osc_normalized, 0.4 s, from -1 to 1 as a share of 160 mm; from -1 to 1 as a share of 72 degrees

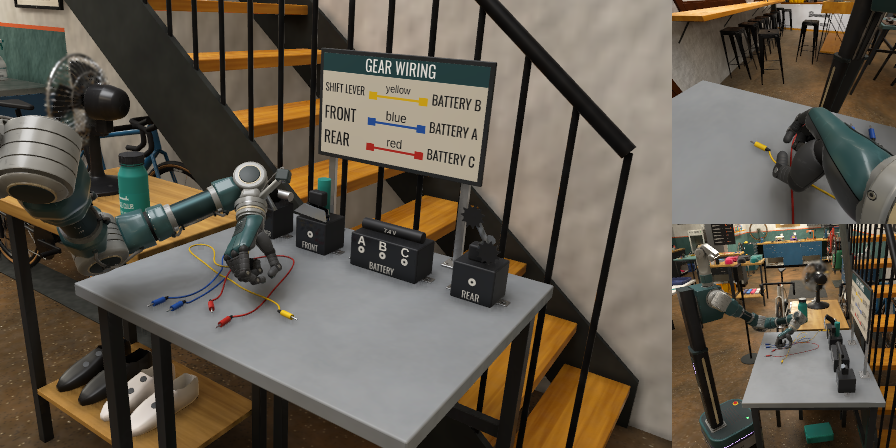R 275 -478 52, -34 -48 -81, -81 59 0, 6, tips 18 32 107, 18 62 108, 7 44 74, -10 40 66, -22 39 60. Base. Camera -782 -510 545, 94 -8 -33, -7 -100 4

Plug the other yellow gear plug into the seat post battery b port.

[-0.088, -0.031, -0.090, 0.054, -0.047, -0.118, 0.87, 0.000, 0.000, 0.000, 0.000, 0.000, 0.000, 0.000, 0.000, 0.000, 0.000, 0.000, 0.000, 0.000, 0.000, 0.000, 0.000, 0.000, 0.000]
